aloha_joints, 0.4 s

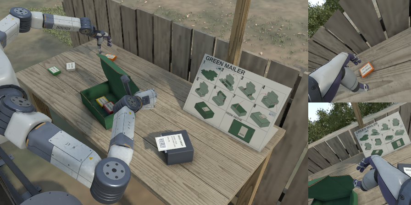R joints 53 64 -67 120 26 -35 121, 573 -155 197, 31 79 -53, 93 -37 0, 32, tips 15 23 125, 23 70 125, 6 70 125, -10 40 66, -21 38 59. L joints 90 50 -111 64 65 -41 56, 721 456 106, 7 2 -100, -92 -38 -7, 75, tips 15 -2 124, 24 -92 126, 6 -92 125, -10 -40 66, -21 -39 59. Torso joints 697. Base. Camera 28 -958 956, 46 61 -64, 80 -61 -1
[1.578, 0.869, -1.941, 1.119, 1.131, -0.720, 0.972, 0.78, 0.015, -0.002, 0.124, 0.024, -0.092, 0.126, 0.006, -0.092, 0.125, -0.010, -0.040, 0.066, -0.021, -0.039, 0.059, 0.917, 1.118, -1.162, 2.102, 0.456, -0.609, 2.106, 0.33, 0.015, 0.023, 0.125, 0.023, 0.070, 0.125, 0.006, 0.070, 0.125, -0.010, 0.040, 0.066, -0.021, 0.038, 0.059, 0.697, 0.000, 0.000, 0.000]

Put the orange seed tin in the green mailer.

[1.443, 0.683, -1.897, 0.706, 1.325, -0.605, 0.743, 0.78, 0.015, -0.002, 0.124, 0.024, -0.092, 0.126, 0.006, -0.092, 0.125, -0.010, -0.040, 0.066, -0.021, -0.039, 0.059, 0.915, 1.120, -1.162, 2.104, 0.454, -0.607, 2.108, 0.33, 0.015, 0.023, 0.125, 0.023, 0.070, 0.125, 0.006, 0.071, 0.125, -0.010, 0.040, 0.067, -0.021, 0.039, 0.059, 0.698, 0.000, 0.000, 0.000]
